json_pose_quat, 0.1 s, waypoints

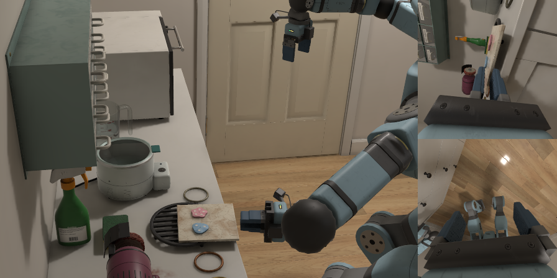R 563 -103 259, 0 0 -100, 0 -100 0, 94. L 367 493 30, 83 56 0, 0 0 -100, 14. Camera -247 1540 954, 50 -71 -49, -81 -58 2
{"right": {"position": [0.563, -0.103, 0.259], "rotation": [0.000, 1.000, 0.000, 0.000], "gripper": 0.094}, "left": {"position": [0.367, 0.493, 0.030], "rotation": [0.625, -0.624, 0.332, -0.332], "gripper": 0.014}}

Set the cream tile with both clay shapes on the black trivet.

{"left": {"position": [0.388, 0.508, 0.037], "rotation": [0.625, -0.623, 0.333, -0.332]}}
